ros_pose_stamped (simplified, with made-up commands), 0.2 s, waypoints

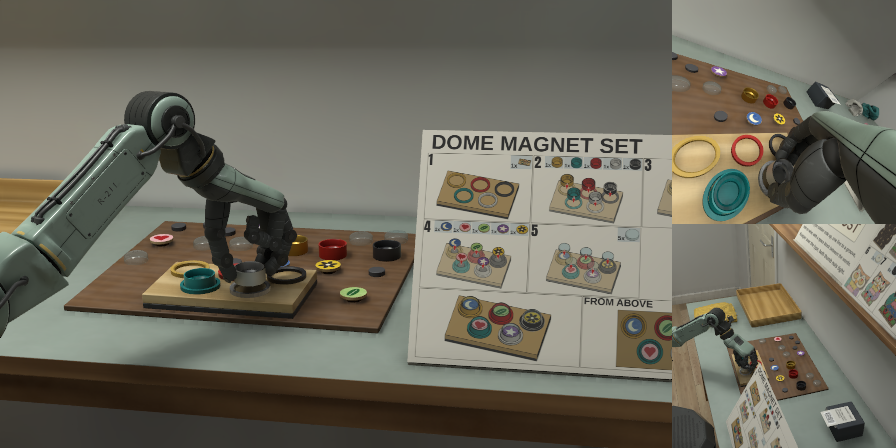R 479 -224 68, 0 0 -100, 76 -65 0, 36, tips 19 28 149, 31 82 150, 8 84 150, -14 51 68. Base. Camera -882 -771 622, 90 28 -32, 28 -96 -3
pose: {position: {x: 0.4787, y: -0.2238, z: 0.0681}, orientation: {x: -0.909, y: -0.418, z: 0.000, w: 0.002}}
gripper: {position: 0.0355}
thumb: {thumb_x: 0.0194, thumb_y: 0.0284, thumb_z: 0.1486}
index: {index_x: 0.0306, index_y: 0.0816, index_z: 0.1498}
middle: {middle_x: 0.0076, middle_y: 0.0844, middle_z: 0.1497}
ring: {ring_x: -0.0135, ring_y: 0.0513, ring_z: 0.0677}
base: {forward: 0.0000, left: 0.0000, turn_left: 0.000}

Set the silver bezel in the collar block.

pose: {position: {x: 0.4788, y: -0.2228, z: 0.0650}, orientation: {x: -0.909, y: -0.418, z: 0.001, w: 0.002}}
gripper: {position: 0.0206}
thumb: {thumb_x: 0.0206, thumb_y: 0.0470, thumb_z: 0.1446}
index: {index_x: 0.0295, index_y: 0.0729, index_z: 0.1477}
middle: {middle_x: 0.0074, middle_y: 0.0755, middle_z: 0.1469}
ring: {ring_x: -0.0135, ring_y: 0.0505, ring_z: 0.0684}
